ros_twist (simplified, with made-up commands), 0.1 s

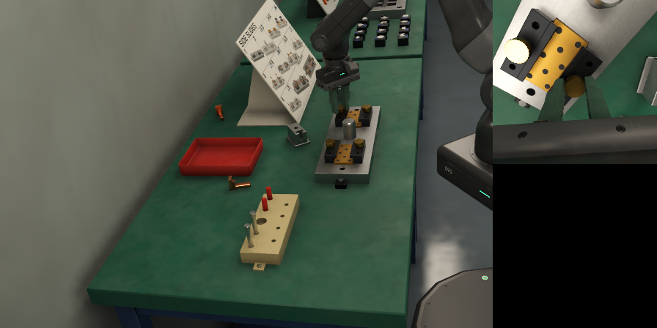R 291 -382 72, 0 0 -100, 100 6 0, 24. Base. Camera 1015 976 830, -26 -82 -51, -91 38 -15

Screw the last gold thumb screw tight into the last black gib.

twist: {linear: {x: 0.000, y: 0.000, z: 0.000}, angular: {x: 0.00, y: 0.00, z: -2.27}}
gripper: {position: 0.000}
cmd_vel: {linear: {x: 0.000, y: 0.000}, angular: {z: 0.00}}
